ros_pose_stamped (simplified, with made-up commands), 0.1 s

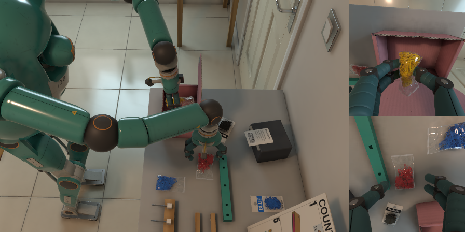R 620 -215 72, 0 0 -100, -100 9 0, 68, tips 0 -43 146, 12 42 147, -12 42 147. L 522 -26 117, 15 1 -99, -2 100 1, 9, tips 0 12 144, 12 -15 146, -12 -13 146. Base. Camera 543 -802 1073, -2 60 -80, 100 3 0
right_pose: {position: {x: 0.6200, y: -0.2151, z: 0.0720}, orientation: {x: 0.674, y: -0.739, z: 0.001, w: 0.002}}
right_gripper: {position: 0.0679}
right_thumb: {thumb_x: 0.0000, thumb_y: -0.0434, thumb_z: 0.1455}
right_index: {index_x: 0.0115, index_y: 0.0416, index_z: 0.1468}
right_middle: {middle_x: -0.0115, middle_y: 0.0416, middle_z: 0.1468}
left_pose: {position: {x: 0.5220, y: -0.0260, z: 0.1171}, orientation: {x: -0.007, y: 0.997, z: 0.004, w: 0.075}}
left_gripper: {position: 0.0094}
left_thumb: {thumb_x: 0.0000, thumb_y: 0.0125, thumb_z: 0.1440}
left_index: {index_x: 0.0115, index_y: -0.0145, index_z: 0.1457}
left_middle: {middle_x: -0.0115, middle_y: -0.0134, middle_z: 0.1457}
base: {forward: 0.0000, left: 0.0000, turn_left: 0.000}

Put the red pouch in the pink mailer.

right_pose: {position: {x: 0.6219, y: -0.2131, z: 0.0495}, orientation: {x: 0.676, y: -0.736, z: 0.004, w: 0.004}}
right_gripper: {position: 0.0576}
right_thumb: {thumb_x: 0.0000, thumb_y: -0.0354, thumb_z: 0.1455}
right_index: {index_x: 0.0115, index_y: 0.0336, index_z: 0.1468}
right_middle: {middle_x: -0.0115, middle_y: 0.0336, middle_z: 0.1468}
left_pose: {position: {x: 0.5286, y: -0.0267, z: 0.0900}, orientation: {x: -0.004, y: 0.997, z: 0.004, w: 0.076}}
left_gripper: {position: 0.0004}
left_thumb: {thumb_x: 0.0000, thumb_y: 0.0078, thumb_z: 0.1417}
left_index: {index_x: 0.0115, index_y: -0.0091, index_z: 0.1442}
left_middle: {middle_x: -0.0115, middle_y: -0.0097, middle_z: 0.1442}
